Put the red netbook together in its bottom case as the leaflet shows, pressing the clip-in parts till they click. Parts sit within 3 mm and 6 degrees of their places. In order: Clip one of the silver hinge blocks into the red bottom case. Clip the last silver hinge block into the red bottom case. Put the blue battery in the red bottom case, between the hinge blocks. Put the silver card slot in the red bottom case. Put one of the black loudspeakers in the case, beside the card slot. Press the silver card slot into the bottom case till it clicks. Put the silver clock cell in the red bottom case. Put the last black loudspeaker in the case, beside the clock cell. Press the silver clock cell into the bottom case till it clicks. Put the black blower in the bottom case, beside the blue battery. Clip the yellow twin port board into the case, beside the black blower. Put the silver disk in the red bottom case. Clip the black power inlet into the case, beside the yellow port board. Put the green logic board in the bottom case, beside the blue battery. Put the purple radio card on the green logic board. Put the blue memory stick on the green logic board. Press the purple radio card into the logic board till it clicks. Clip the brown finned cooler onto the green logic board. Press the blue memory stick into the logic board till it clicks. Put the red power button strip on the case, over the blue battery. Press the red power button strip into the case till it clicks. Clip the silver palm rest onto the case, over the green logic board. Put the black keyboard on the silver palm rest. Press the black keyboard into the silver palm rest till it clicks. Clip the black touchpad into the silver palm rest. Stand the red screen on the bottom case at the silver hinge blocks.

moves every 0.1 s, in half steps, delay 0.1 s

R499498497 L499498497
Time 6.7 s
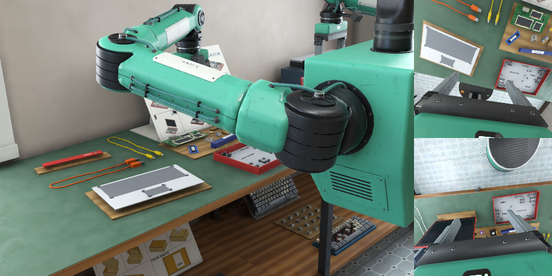C520 R589580628501600500431500427110e678548620 L484591583500600500568500573110e455547495

R499494497 L499494497
R502482496e497484501 L500484496e501486503
R502468496e499468502 L502468496e501472503
R500454496e497454501 L502454496e501460503
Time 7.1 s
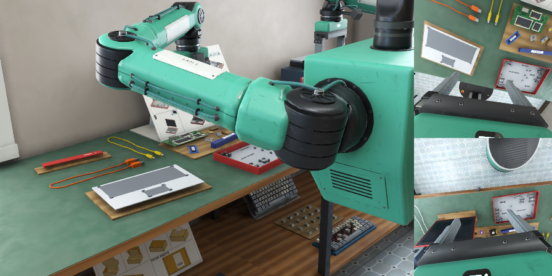C520 R589576628501600500431500427110e678544620 L484587584500600500568500573110e455544495

R500446496e495452502 L500448496e503456504
R499448497e495452502 L499448497e503456504
R499452497e497454501 L499452497e503458504
R501458498e497458501 L501460498e501462503
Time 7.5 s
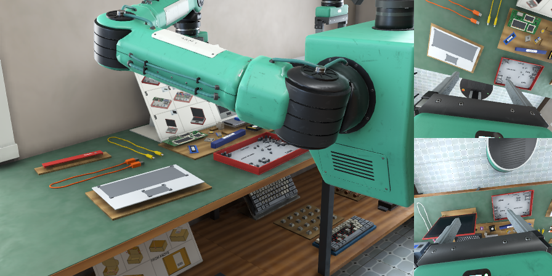C520 R588565628501600500431500427110e677534620 L484577583500600500568500573110e455534495

R502458496e497458501 L501458498e501462503
R500456496e497456501 L499456497e501460503
R500456496e497456501 L500456496e501460503
R500456496e497458501 L500458496e501462503
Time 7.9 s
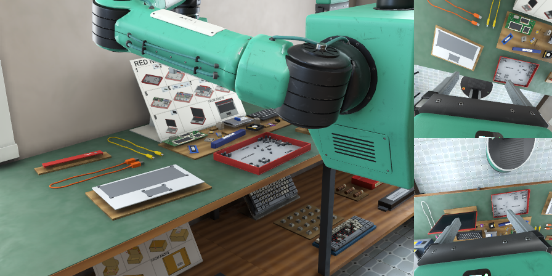C520 R588556628501600500431500427110e677526619 L484568583500600500568500573110e455525495

R501462498e497460501 L502462496e501464503
R501466498e499462502 L499466497e501466503
R500476496e499466502 L499476497e498472504
R500488496
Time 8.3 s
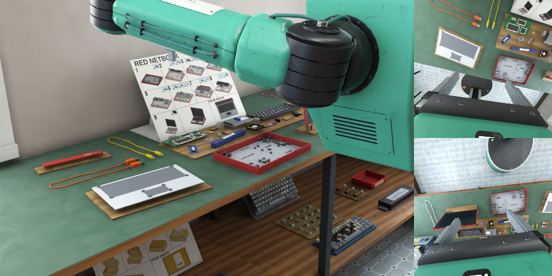C520 R589550628501600500431500427110e678518620 L484561584500600500568500573110e455517495

hold
hold
hold
hold
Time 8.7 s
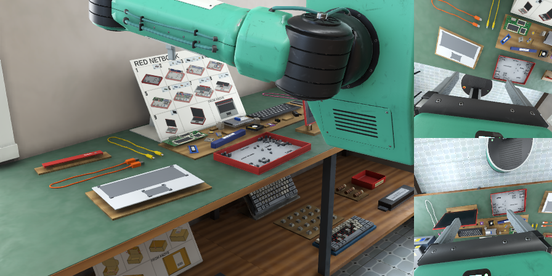C520 R589549628501600500431500427110e678517620 L484561584500600500568500573110e455517495

B500499500
B503493499
B507483497
B511471495
L505500507 B515460494
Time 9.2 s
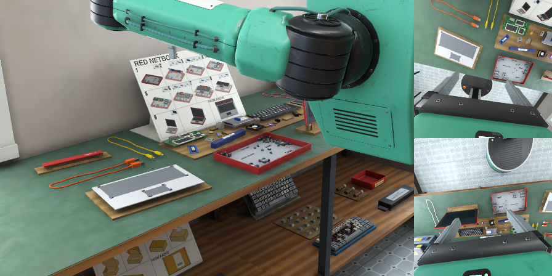C520 R590549630501600500431501427110e679517623 L485561586500600501569500573110e456517499

B518451493
B520445491
B521441490
B522440490
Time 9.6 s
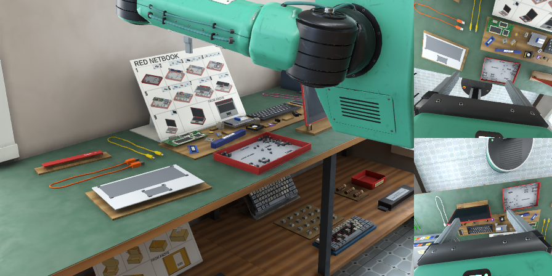C520 R604550655501600500429500429110e695518646 L498561613500600500570500571110e468517529

B522441491
B521444491
B519449492
B516458493
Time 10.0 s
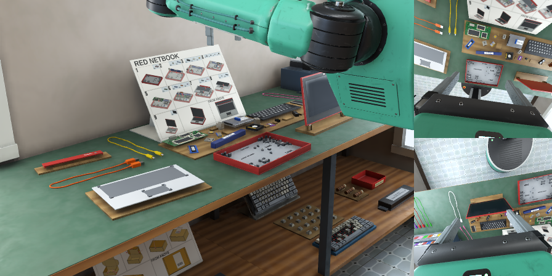C520 R619550679501600500427500431110e709517667 L512561640500600500572500569110e479517556

B512468495
B508478496
B504490498
hold
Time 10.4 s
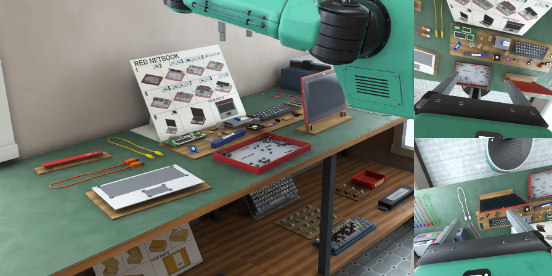C520 R628550691501600500426500432110e715517676 L520561654500600500573500568110e484517567

hold
hold
hold
hold
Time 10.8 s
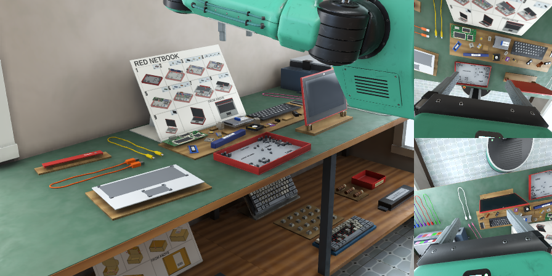C520 R627549690501600500426501432110e715517676 L519561653500600500573500568110e484517567

hold
hold
hold
hold
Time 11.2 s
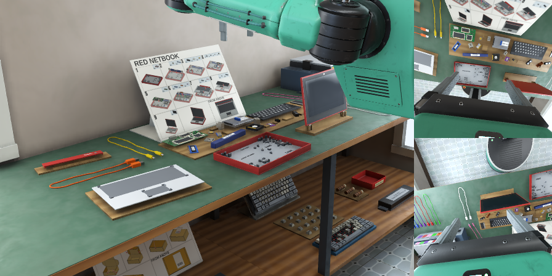C520 R627549691501600500426500432110e716517676 L520561654500600500573500568110e484517568

R487510503 L491518500
R472522511 L483540503
R450538519 L468566506
R434550525 L456584507
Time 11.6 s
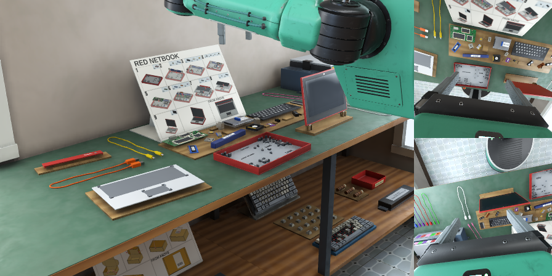C520 R623553693501600500426500432110e711514678 L517567654500600500573500568110e483522567

R427556528 L452594507e491550500
R425558529e431488535 L455594509500502500500e492546503
R427558528e426494536 L460586509e501544503
R426560530e423492533 L466574505
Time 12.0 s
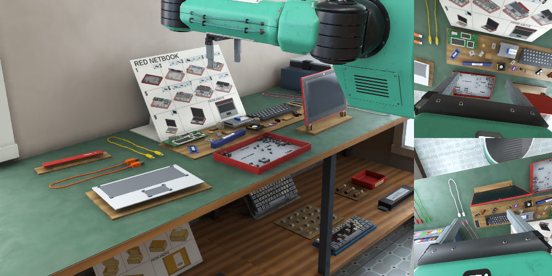C520 R609564699501600500426501432110e700511683 L508585656500600500574500568110e481529567

R425558529501500503500e418490530 L474552503502500501500
R425560529e414496528 L482536500
R425558529 L491516500
R424558531
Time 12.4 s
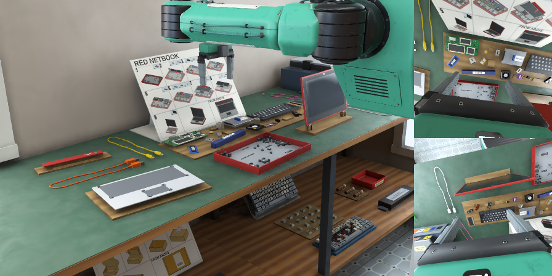C520 R591579706501600499426500432110e679510691 L502598658500600500574500567110e481536567

R424558531
R426556530
R435550527e418518512 L500498496
R444542521
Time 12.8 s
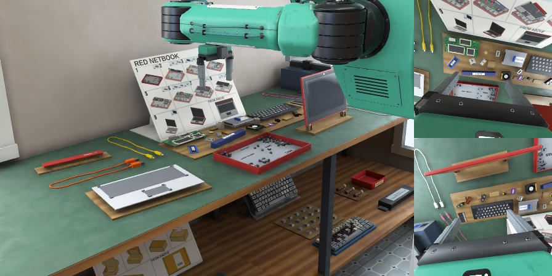C520 R575592713501600499426500432110e661513694 L502598658500600500574500567110e481536567

R459530515
R473520509
R487508504
hold
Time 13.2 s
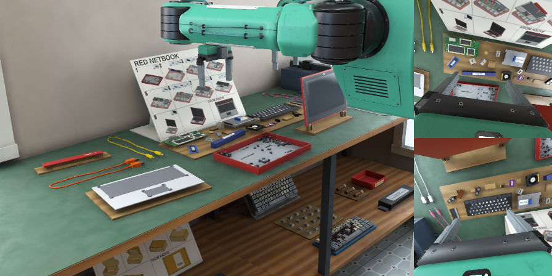C520 R567598717501600499426500432110e654516695 L502598658500600500574500567110e481536567

hold
hold
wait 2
R503496495 L500496496
hold
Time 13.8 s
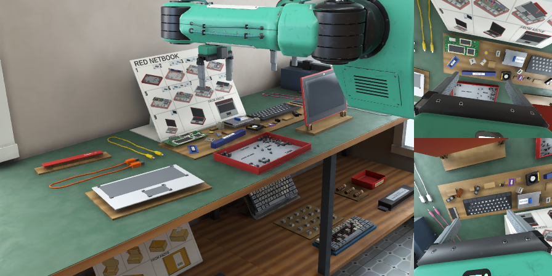C520 R567598717500600500426500432110e653516695 L502598658500600500574500567110e481536567

hold
R499496497
hold
R498498495500504500460 L499502497500504500500
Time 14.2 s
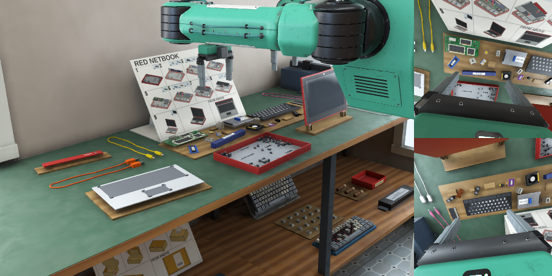C520 R567598717500600500426500432110e654516695 L502598658500600500574500567110e481536567

R491510487500520500460 L498512499500518500500
R480522477500538500460 L496526500500534500500
R469540464500562500460e456504498 L489548499500558500500
R456552453500582500468 L484564501500578500500
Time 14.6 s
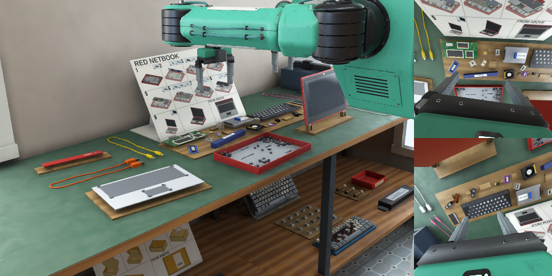C520 R564601714500600500414500449056e651516695 L501602658500600500585500553110e481538567

R450558448500592500500 L483570503500588500500e508538506
R451558446500596500500e444540501 L485572503500590500500e509536509
R453558447500596500500 L485572503502590501500e511538510
R455560448500596500500 L485572503502590501500e512540508
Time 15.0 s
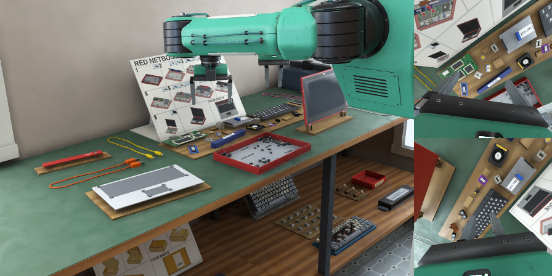C520 R553616702501600500403501524034e636522694 L497620660500600500598500482110e483548568

R451558446502596501500 L486564502500582500500e514536512
R453560447502596501500 L487554500500570500500e513532509
R457554451500588500500e444544487 L491538500500552500500e512526508
R463544459499576502500e458554490 L496524500502534501500e509516509
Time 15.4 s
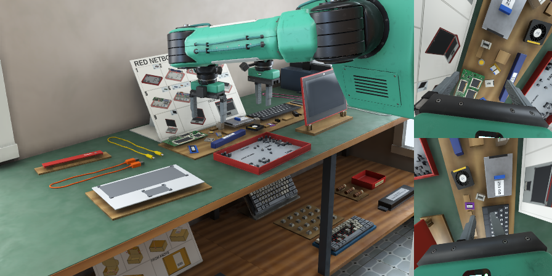C520 R542629691501600501440500580034e622528691 L494632660500600500576500435110e485554570

R473534469499556502500e469538491 L500512500502518501500
R484520478500538500500e473522491
R493508487500520500500 L501496498500500500500
R498502495
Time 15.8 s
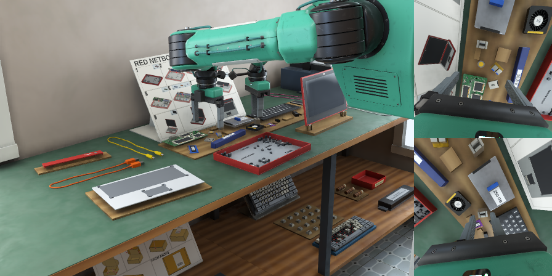C520 R538635686501600500468500595034e618533690 L494634661500600500571500429110e485554570

L501498498
hold
hold
hold
R503504499
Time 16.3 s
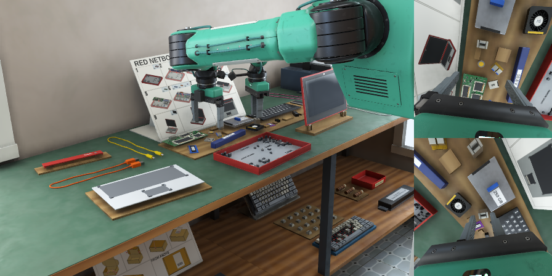C520 R538635687501600500468500595034e618533690 L494634661500600500571500429110e485554570

R504512502
R502514501501498498500
R501512498
R501506498
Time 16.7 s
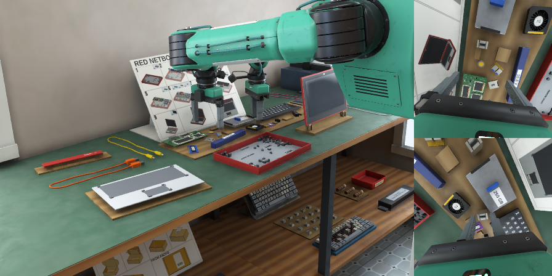C520 R538638687501600500467500594034e617535689 L494634661500600500571500429110e485554570

hold
hold
R502498496500500500480
hold
R501498498
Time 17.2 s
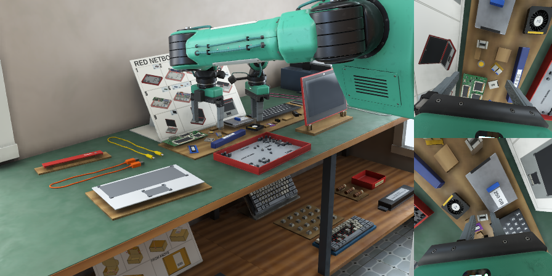C520 R538638687501600500467500594028e617535689 L494634661500600500571500429110e485554570

hold
hold
hold
R501476498
R502454496502502501500
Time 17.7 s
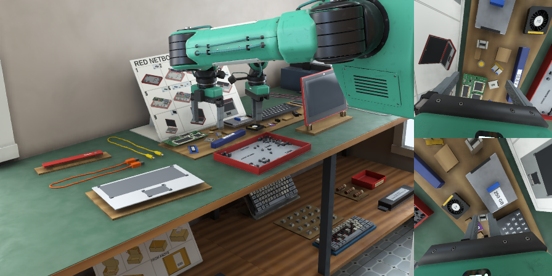C520 R538637687502600500467500594023e617534689 L494634661500600500571500429110e485554570

R502440487502510501500
R505444469500524500500
R507468437498550499500
R511496407497572501500e477478488 L503498499500500500460
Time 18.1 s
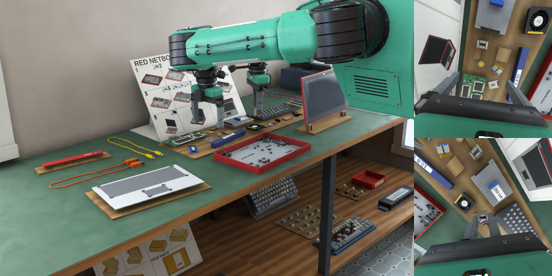C520 R539627680501600501487500599023e619526689 L494634661500600500571500429110e485554570

R512512392499584502500 L509500509500500500460
R513516390500588500500e469502486 L516500522500500500460
R511516398498582499500e473524491 L528502539500500500460
R511514412498572499500 L535502551500500500474
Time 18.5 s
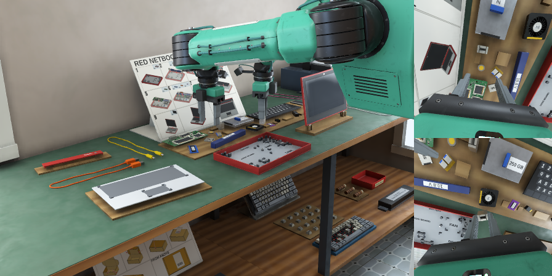C520 R541630658500600501547499588023e613525687 L497634665501600500571500429038e489555575

R508510435498554499500 L535502554
R506506456500536500500 L531502545501500503500
R503502477500520500500 L522502531
R503500490 L515500519
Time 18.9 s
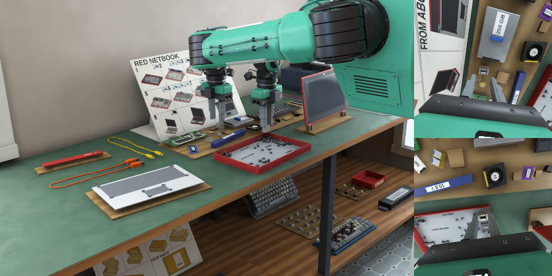C520 R542632648500600501570499571023e609525685 L504636676500600500571500429034e499557585

L509498509
hold
hold
hold
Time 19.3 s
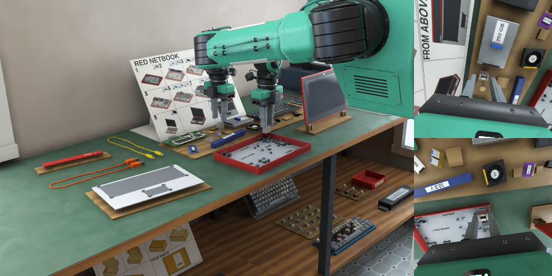C520 R542632648500600500571500571023e609525685 L505636677500600500571500429034e500558586

R499506502
R496514503500498500500
R497516501
R500514500
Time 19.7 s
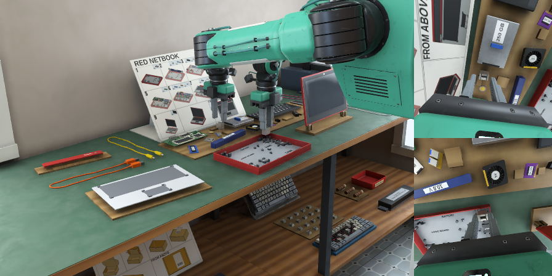C520 R542635648501600500570499571023e609527685 L505636677500600500571500429034e500558586

R501514498
R502516496
hold
hold
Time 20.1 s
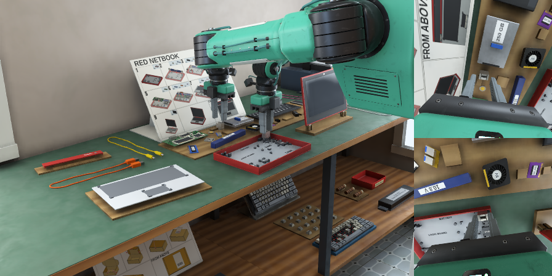C520 R542638648501600500570499571023e608530685 L505636677500600500571500429034e500558586

hold
hold
L494496486
L485496472
L473494455e463494468
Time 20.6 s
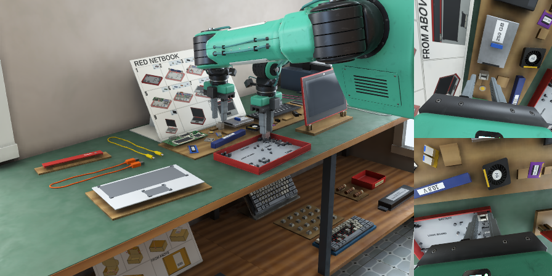C520 R542638648500600500570500571023e608530685 L504635675499600500571500429034e497557584

L465494444e454488459
L465492444499500497500
L473494451
L481494463
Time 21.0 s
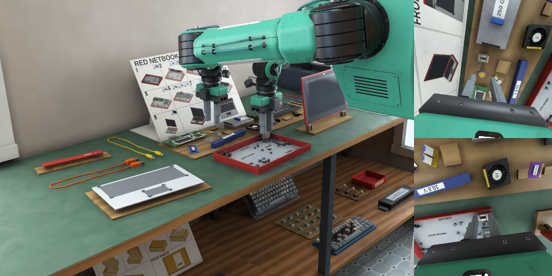C520 R542638648500600500570499571023e608530685 L498635666500600500571500429034e489555576

L486496475
L493496487
hold
hold
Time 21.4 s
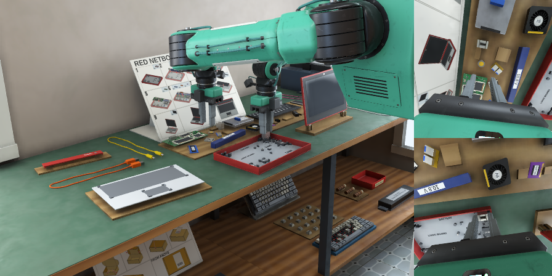C520 R542638648500600500570499571023e608530685 L494634660501600500571500429034e485555570

hold
hold
hold
L503498499
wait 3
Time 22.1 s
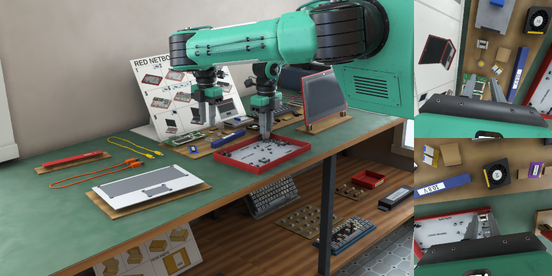C520 R542638648500600500570499571023e608530685 L494634661501600500571499429034e485555570

R501512498
R501524498
R501528498
R501536498e484522492
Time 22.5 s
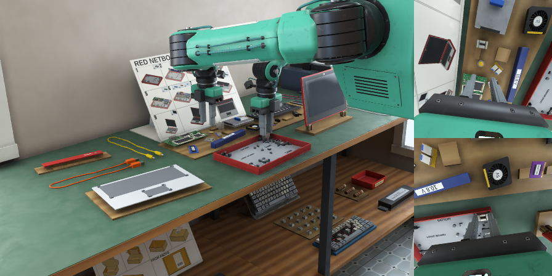C520 R542640648500600501570499571023e607531684 L495633660500600500571500429034e485555571

R503538499e486520493
R503534499e496524500
R503516499
R503500499497500501510
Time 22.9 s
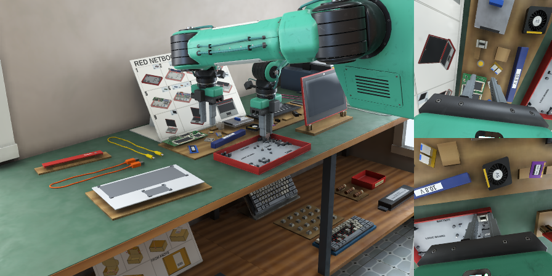C520 R542640648501600502570498571023e606530684 L494634661500600500571500429034e486554571

R501496498497500501506
R501494498
hold
hold
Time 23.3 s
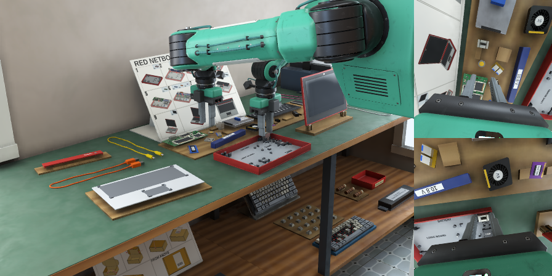C520 R542639648501600501570499571029e607530684 L494634661501600500571499429034e485554571

hold
hold
R501484498 L509500509
R504470497500504500500 L520502523
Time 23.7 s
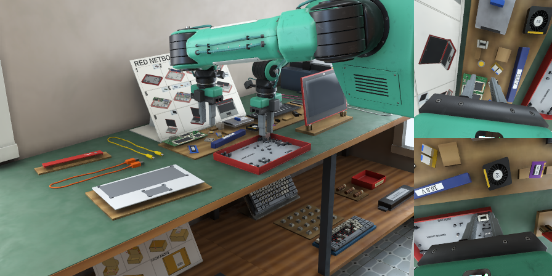C520 R542638648501600500570499571029e608529684 L495634661501600500571499429034e486554571

R505468494500522500500 L532502539502500501500
R511478488500542500500 L537504550
R514486480500564500500 L537506550
R516492477500578500500e497490496 L532504543
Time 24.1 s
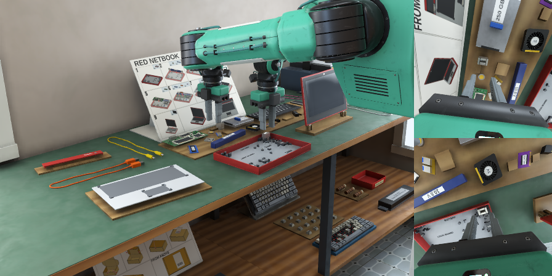C520 R544633646500600500588499547029e609526685 L502635671501600500571500430034e494557581

R517494475500584500500e496490496 L523502530502498501500
R517496475498586499500e496492496 L517500520
R514496478498578499500e498500499 L509498509
R512498481500566500500e498502499 L504498502
